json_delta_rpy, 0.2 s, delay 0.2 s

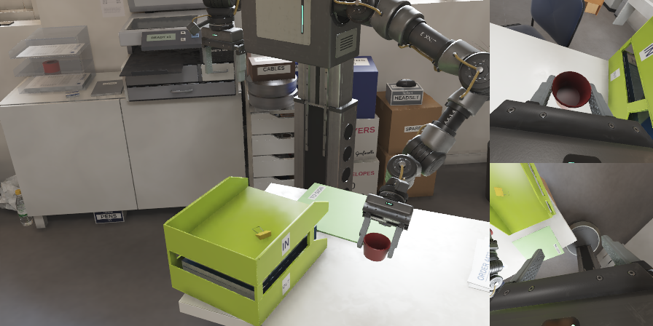R 454 55 426, 0 0 -100, 0 -100 0, 110. L 494 558 104, 83 17 -53, 27 -96 11, 61. Camera 1395 1005 845, -64 -61 -46, -67 74 -4

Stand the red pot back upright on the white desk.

{"left": {"position": {"x": -0.5, "y": 1.1, "z": -24.1}, "rotation": {"roll": 0.8, "pitch": 0.0, "yaw": -0.5}, "grip": 0.46}}
